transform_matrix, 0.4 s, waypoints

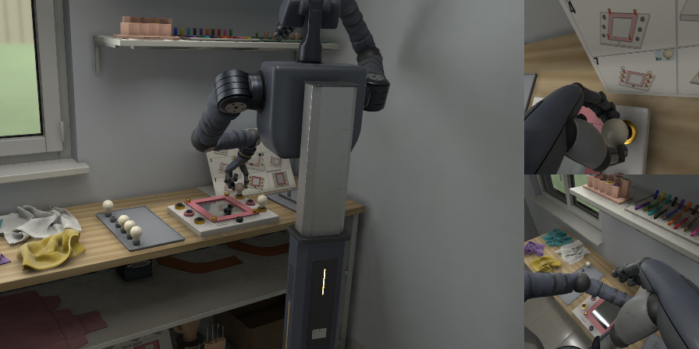R 288 -29 1459, -33 38 -87, 76 65 0, 96, tips 15 -12 123, 21 106 124, 4 106 125, -13 107 122, -28 104 102. L 574 54 838, -14 -20 -97, -57 -79 25, 35, tips 14 -20 125, 24 -71 126, 7 -71 125, -10 -41 66, -21 -39 60. Base. Camera -1414 618 1503, 91 -30 -28, -30 -95 5
right matrix: -0.566 0.758 -0.325 0.288 0.657 0.653 0.376 -0.029 0.497 -0.001 -0.867 1.459; gripper: 0.096; thumb: 0.015 -0.012 0.123; index: 0.021 0.106 0.124; middle: 0.004 0.106 0.125; ring: -0.013 0.107 0.122; little: -0.028 0.104 0.102
left matrix: 0.811 -0.568 -0.141 0.574 -0.585 -0.786 -0.201 0.054 0.003 0.245 -0.969 0.838; gripper: 0.035; thumb: 0.014 -0.020 0.125; index: 0.024 -0.071 0.126; middle: 0.007 -0.071 0.125; ring: -0.010 -0.041 0.066; little: -0.021 -0.039 0.060
base: 0.000 0.000 0.000

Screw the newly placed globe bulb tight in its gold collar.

right matrix: -0.563 0.761 -0.324 0.288 0.660 0.649 0.378 -0.028 0.498 -0.001 -0.867 1.459
left matrix: 0.941 -0.329 -0.078 0.574 -0.338 -0.914 -0.226 0.054 0.003 0.239 -0.971 0.838; gripper: 0.015; thumb: 0.018 -0.054 0.114; index: 0.022 -0.055 0.121; middle: 0.006 -0.056 0.119; ring: -0.010 -0.041 0.063; little: -0.021 -0.039 0.057
